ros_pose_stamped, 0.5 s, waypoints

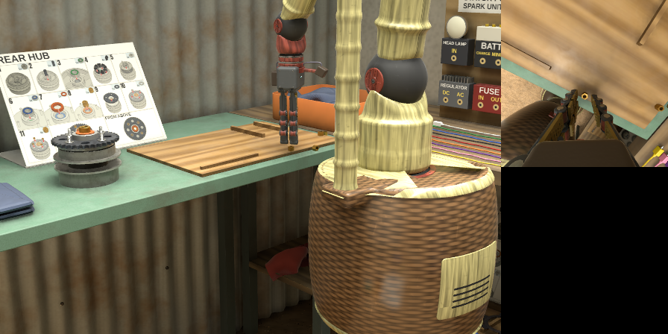R 406 -18 892, -1 0 -100, 61 -79 0, 28. Base. Camera -975 1071 1306, 79 -55 -27, -57 -82 -1
pose: {position: {x: 0.4065, y: -0.0181, z: 0.8917}, orientation: {x: -0.947, y: -0.320, z: 0.003, w: 0.001}}
gripper: {position: 0.0282}
base: {forward: 0.0000, left: 0.0000, turn_left: 0.000}

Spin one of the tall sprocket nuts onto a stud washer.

pose: {position: {x: 0.4084, y: -0.0177, z: 0.8851}, orientation: {x: -0.947, y: -0.320, z: 0.003, w: 0.001}}
base: {forward: -0.0002, left: 0.0001, turn_left: 0.000}
